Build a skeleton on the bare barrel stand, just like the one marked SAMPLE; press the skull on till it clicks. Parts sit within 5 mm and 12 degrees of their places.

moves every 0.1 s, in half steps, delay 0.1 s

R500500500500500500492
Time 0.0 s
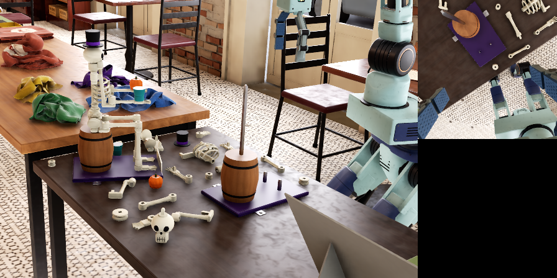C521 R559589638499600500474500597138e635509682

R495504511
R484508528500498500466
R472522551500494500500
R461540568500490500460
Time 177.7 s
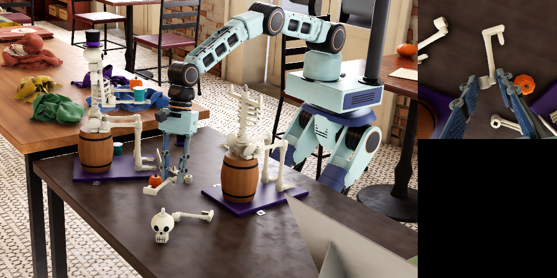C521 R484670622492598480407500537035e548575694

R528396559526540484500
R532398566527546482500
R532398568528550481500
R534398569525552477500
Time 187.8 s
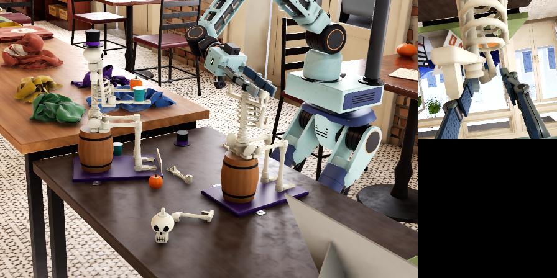C521 R539606610558527423577515562051e547542722

R501510503492498516500
hold
hold
hold
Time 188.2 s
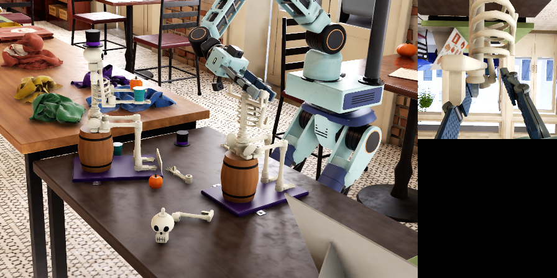C521 R539608611555529422573528562051e547541723

R500500500500500500483
hold
hold
hold
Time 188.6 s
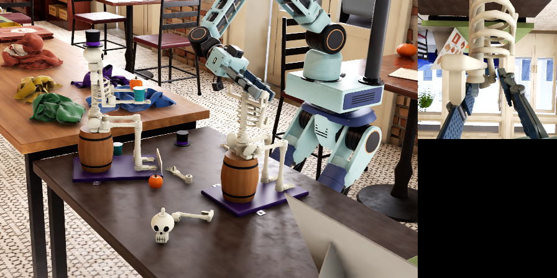C521 R539608611555529422573528562036e547541723

hold
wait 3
R500500500504498493500
R500498500509498487500
R498500499511500483500
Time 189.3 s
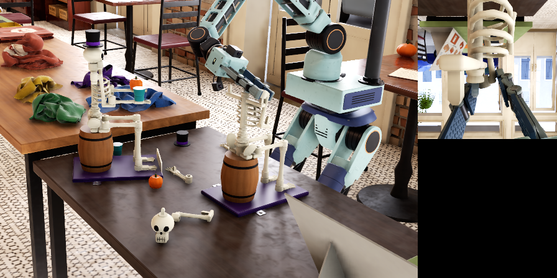C521 R539608611557528423574524563035e547541722

R498498499512500481500
R498498499512500481500
R501498498510500480500
R501500498508500484500
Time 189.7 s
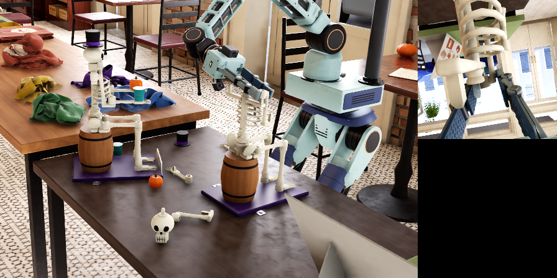C521 R538607611561527425576508564035e546544720

R500500500505500489500
R500500500503500495500
hold
hold
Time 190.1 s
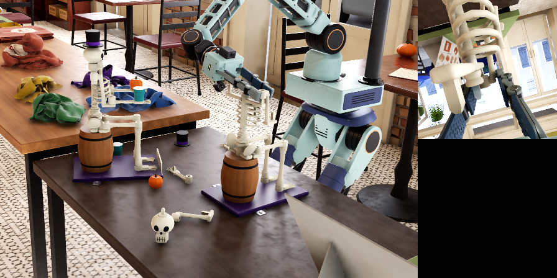C521 R538608610562526426576500565035e545546719

hold
R500502500
R500504500
R500508500
R500510500
R500510500
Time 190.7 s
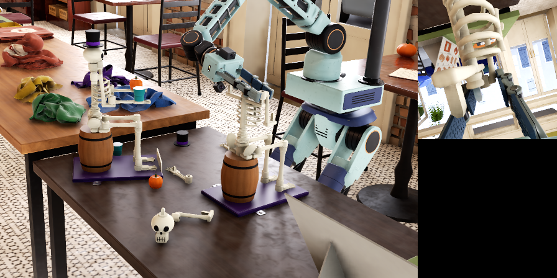C521 R538608610562525426576500565035e545546719

R500508500
R500510500
R500500500
hold
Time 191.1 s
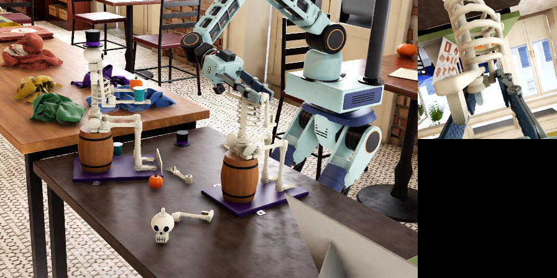C521 R538609610562525426576501565035e544547719

hold
hold
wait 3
R499500497500498500500
R497500496500496500500
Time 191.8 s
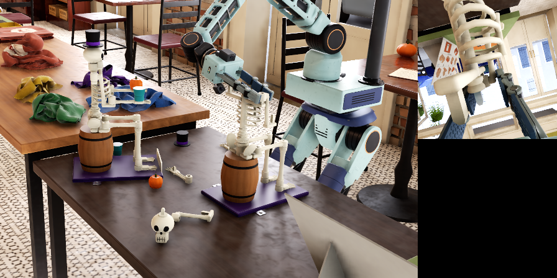C521 R538609610562526426576500565035e544546719

R498502499500496500500
R502504501
R500506500
R501508498
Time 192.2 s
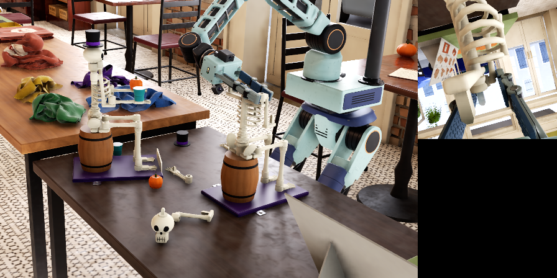C521 R538610610564526428575500566035e544548718

R501508498
R500506500
hold
hold
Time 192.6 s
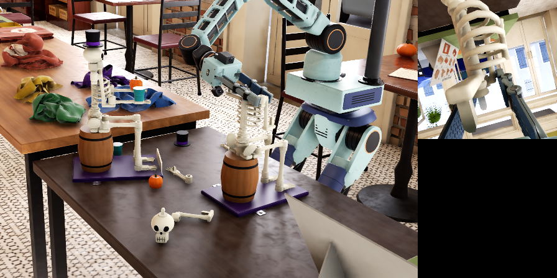C521 R538611610564526428575500566035e543549718

R500502500500500500509
hold
hold
R500500500
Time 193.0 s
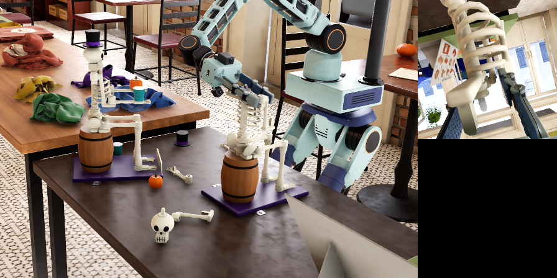C521 R538611610564525428575500566044e543549718

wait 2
R500496500
R497480505
R495462511502498501500
R497458514504492502500
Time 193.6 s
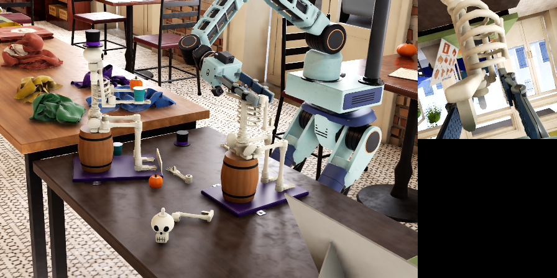C521 R538610610564525428575500566044e543548718

R501464516504488502496
R511470523504484505500
R522476536505478507500
R544484554508466511500
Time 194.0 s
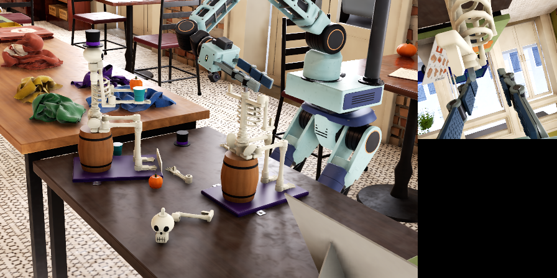C521 R538602615569529434569500572040e545545719

R559496569511454514500
R565510578512442520500
R561524583512436524500
R548536583509434527500
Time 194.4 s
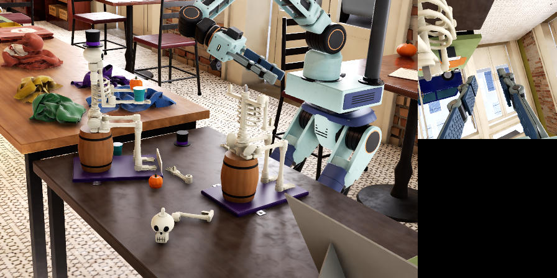C521 R549601628582542460544501590040e549543717

R534542578505434525500
R523546574502434526500
R513552572500434527500
R503552569497434528500
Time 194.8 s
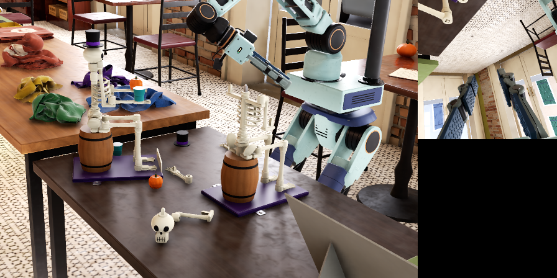C521 R557609646581559502497501600040e553543711

R495556567493432526500
R490556564490434524500
R485556560487436525500
R482558558484436523500
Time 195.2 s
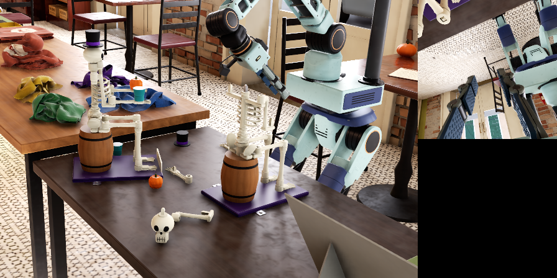C521 R556621660559574533451501587040e559540708

R479560559480434521500
R475560557479436519500
R472560555478436516500
R469566556476436512500
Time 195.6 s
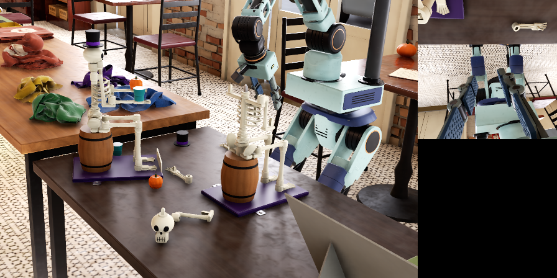C521 R552634673528586542416500554040e566532713

R469568556473438509500
R465574559472438506500
R465578560474438502500
R466582557477446502500
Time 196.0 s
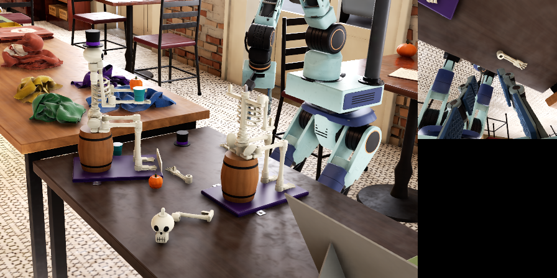C521 R544649685503595532400500509040e569524722

R470580550480456499500
R477568536487470498500
R487548520494486499500
R495526509497496501500
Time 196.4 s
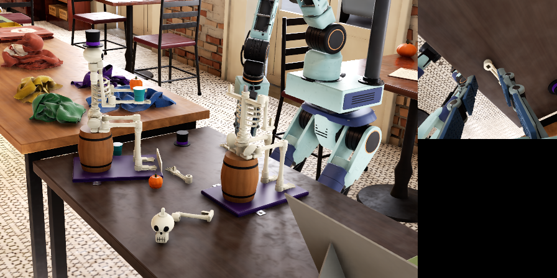C521 R538666696496598518403500475040e564525727

R498508504
hold
hold
R498520504
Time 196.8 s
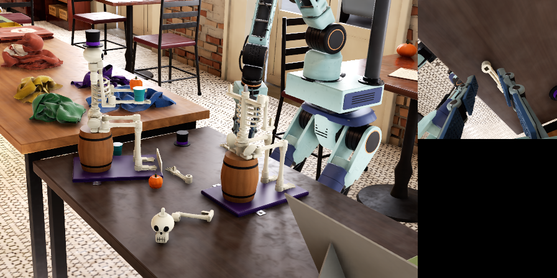C521 R537669697495598517404500473040e562526727

R497540505499500502500
R496550507
R498546508
R499538506
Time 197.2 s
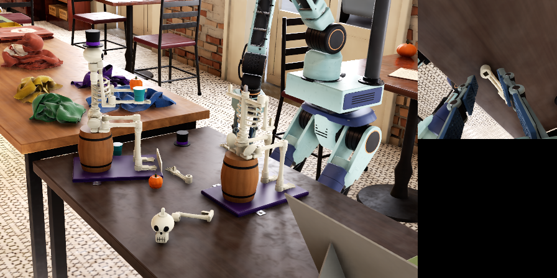C521 R537678698495598517404499473040e559530723

R498526504
R499512502
hold
hold
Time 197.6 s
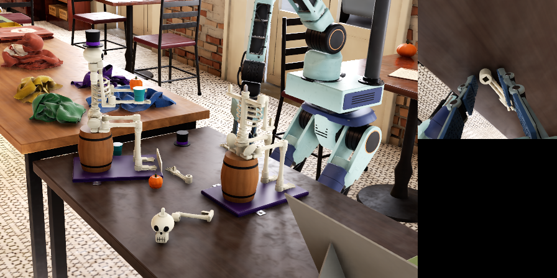C521 R537683699494598517404499473040e557534719

R500500500498500499460
hold
hold
hold
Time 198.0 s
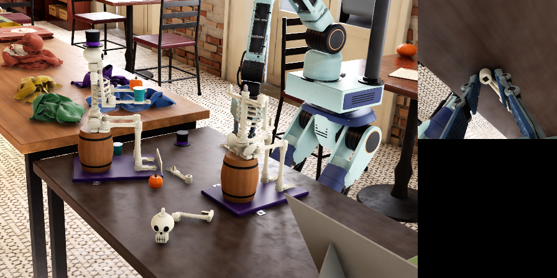C521 R537683699495599516404499473024e557533720

R500500500
hold
hold
hold
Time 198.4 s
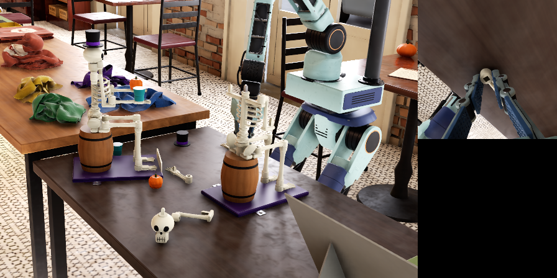C521 R537682699495599516404499473020e557533720

R501480498
R501456494500502500500
R503432477500512500500
R506420458500526500500
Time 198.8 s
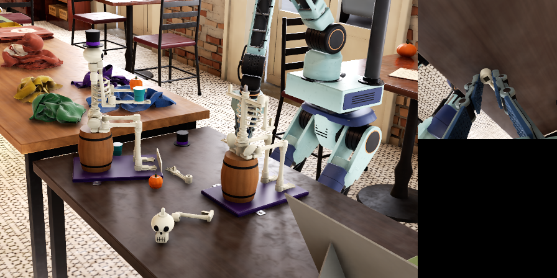C521 R537676698495599516403499475020e559530723

R508414437500538500500
R510416420498546499500
R511416409497554501500
R512420407497560501500
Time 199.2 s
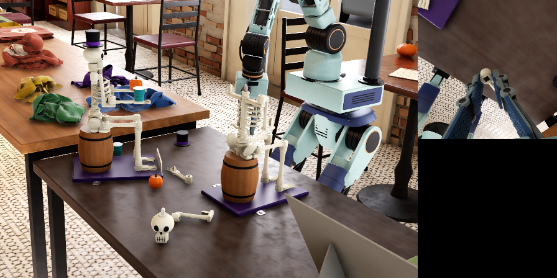C521 R539657683499599516400498505020e566524726

R513422404497566501500
R511426404497566501500
R511426404497566501500
R512426403496566503500
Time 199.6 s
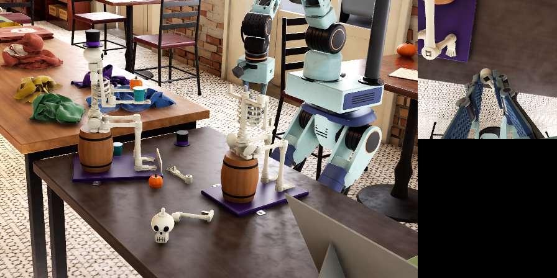C521 R541640663505599513414497551020e571524721

R512426398496564503500
R512428398496560503500
R509438403499552502500
R511446409499542502500
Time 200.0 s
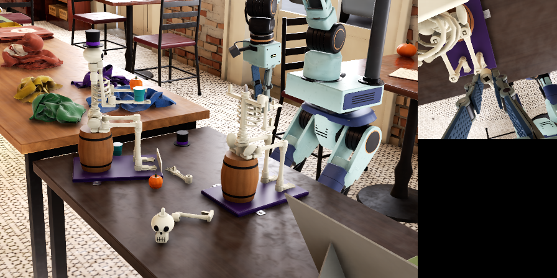C521 R544624642508599508445498584020e574527713

R508458419499532502500
R507474434499522502500
R503492454499512502500
R501508471
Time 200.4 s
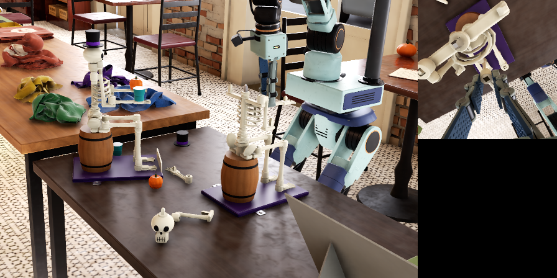C521 R546616626509599506464497593020e574534703

R502508487500502500500
hold
R500500500
hold
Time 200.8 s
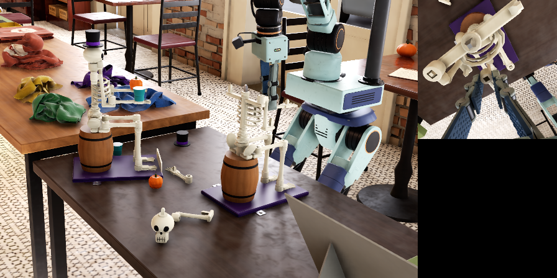C521 R546617623508599506466497594020e574537700

R499502497
R503500486498498499500
R508500471496496498500
R510502463496494498500
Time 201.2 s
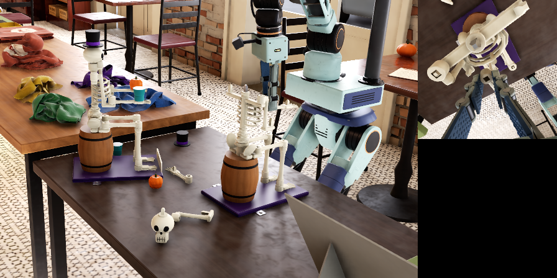C521 R546617621509599505465498594020e574538699

R509504464499494497500
R507506474499496497500
R505508482
R502504492
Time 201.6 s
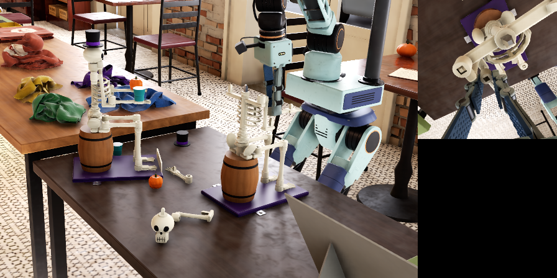C521 R548618614510599505462500592020e573544693

hold
hold
R500500500
R500504500
R500506500
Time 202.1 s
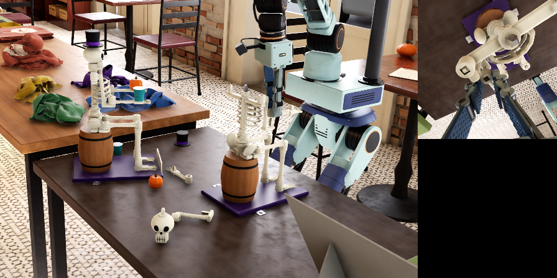C521 R549619614510599504462500592020e573545693

R500508500
R500506500
R498506499
R498506499
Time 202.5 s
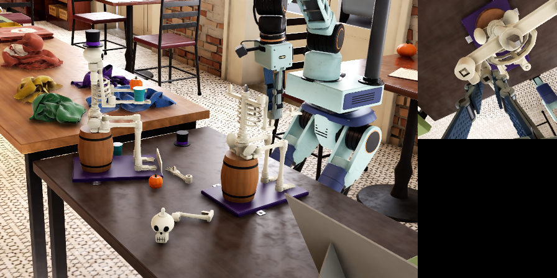C521 R549620614510599504462500592020e573545693

R498510499
R500510500
R500510500
R500510500
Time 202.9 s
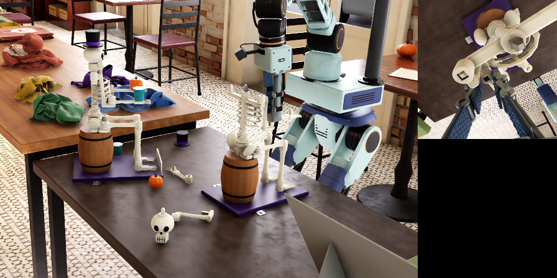C521 R548622614510599504462500592020e573546692

R500512500
R500510500
R498510499
R498510499
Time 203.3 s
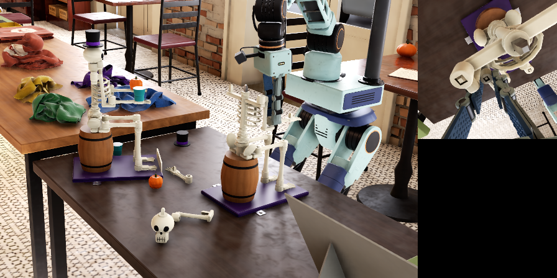C521 R548624614510599504462500592020e573546692

hold
hold
R500500500
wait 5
R500500500500500500510
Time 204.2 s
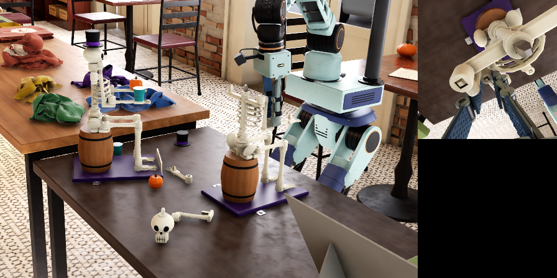C521 R548625613510599504462500592020e573546692

hold
hold
hold
hold
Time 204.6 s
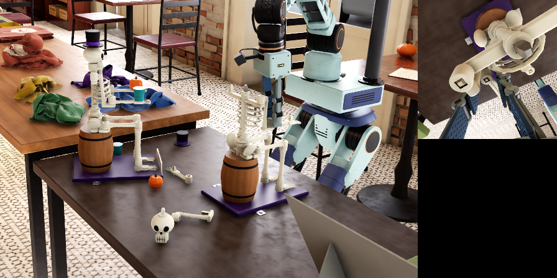C521 R548625613510599504462500592030e573546692

hold
R499482502
R498466504
R496462507
R494470515500500500507
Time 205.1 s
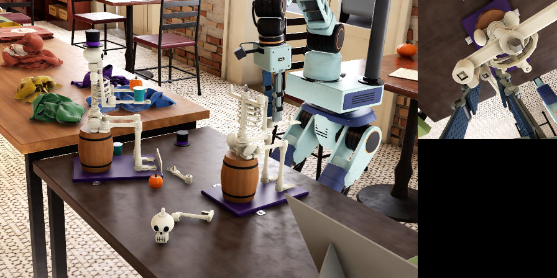C521 R548620614510599504462500592030e573545692

R491474527
R488478541500500500524
R482486562
R474492586499500502500
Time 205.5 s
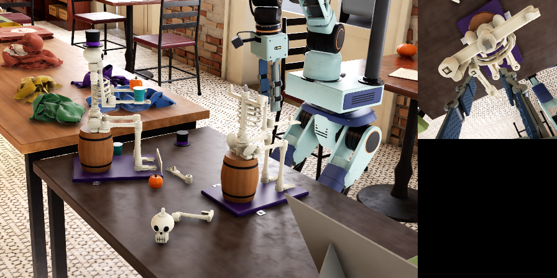C521 R546615621510599504462500592053e573540698

R467498604
R464502614499500502500
R460508612501500503500
R460510614501500503500
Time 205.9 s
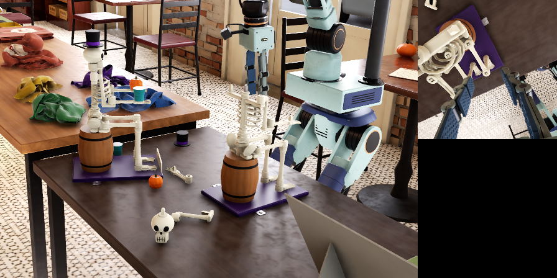C521 R538616644508600502462501592054e574526714

R459512611501500503500
R456514608501500503500
R452518608501500503500
R449520609501498503500
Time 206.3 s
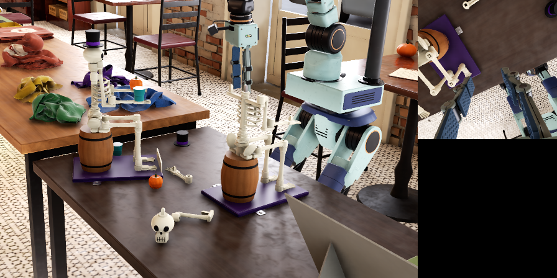C521 R529618668506600502461501592054e577518728

R445520607501498503500
R443522603
R436526600499500502500
R431528595
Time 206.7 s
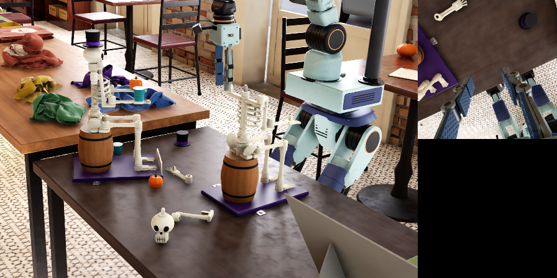C521 R516623691505600502461501592054e577515737

R425532590501498503500
R417536579
R408540565500498504500
R401544548500496504500
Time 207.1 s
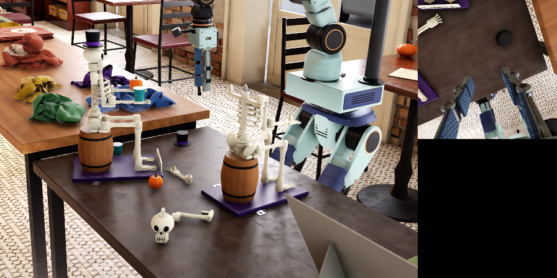C521 R499631709504600501460501591054e569518740

R395546529499496506500
R392548510499496506500
R389550493498496508500
R393552477495496509500
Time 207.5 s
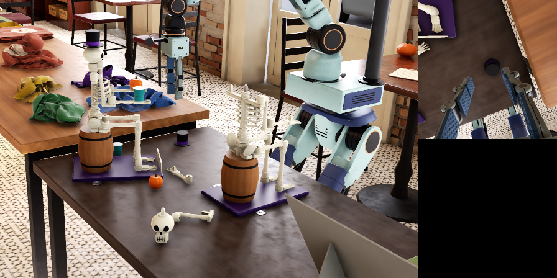C521 R476641715501600500457500590054e552529740

R397550465495496511500
R398552454495494513500
R403554444494494515500
R410554438492494516500
